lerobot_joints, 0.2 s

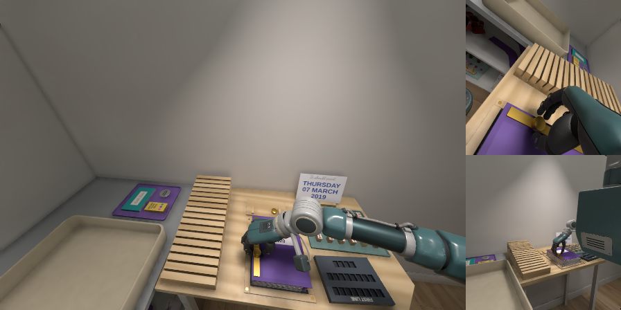R joints 74 63 -90 126 85 -48 -18, 391 -82 76, 1 -1 -100, 21 98 -1, 29, tips 14 25 124, 24 69 125, 6 69 125, -10 41 60, -22 40 55. Torso joints 646. Base. Camera 141 -4 608, 84 0 -55, 0 -100 0
{"j1.pos": 73.6, "j2.pos": 63.0, "j3.pos": -89.9, "j4.pos": 126.4, "j5.pos": 85.3, "j6.pos": -47.6, "j7.pos": -18.0, "grip.pos": 31, "thumb_x.pos": 14.1, "thumb_y.pos": 24.6, "thumb_z.pos": 124.2, "index_x.pos": 23.6, "index_y.pos": 69.2, "index_z.pos": 125.3, "middle_x.pos": 6.4, "middle_y.pos": 68.7, "middle_z.pos": 125.1, "ring_x.pos": -9.8, "ring_y.pos": 41.2, "ring_z.pos": 60.4, "little_x.pos": -21.8, "little_y.pos": 39.8, "little_z.pos": 54.8, "t1.pos": 646.1, "forward.pos": 0.0, "left.pos": 0.0, "turn_left.pos": 0.0}

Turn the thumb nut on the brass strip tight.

{"j1.pos": 73.9, "j2.pos": 58.4, "j3.pos": -88.1, "j4.pos": 118.6, "j5.pos": 103.3, "j6.pos": -56.8, "j7.pos": -48.9, "grip.pos": 31, "thumb_x.pos": 15.1, "thumb_y.pos": 24.6, "thumb_z.pos": 124.2, "index_x.pos": 23.5, "index_y.pos": 69.3, "index_z.pos": 125.3, "middle_x.pos": 6.6, "middle_y.pos": 68.9, "middle_z.pos": 125.2, "ring_x.pos": -9.8, "ring_y.pos": 40.1, "ring_z.pos": 65.7, "little_x.pos": -20.7, "little_y.pos": 39.7, "little_z.pos": 58.4, "t1.pos": 646.1, "forward.pos": 0.0, "left.pos": 0.0, "turn_left.pos": 0.0}
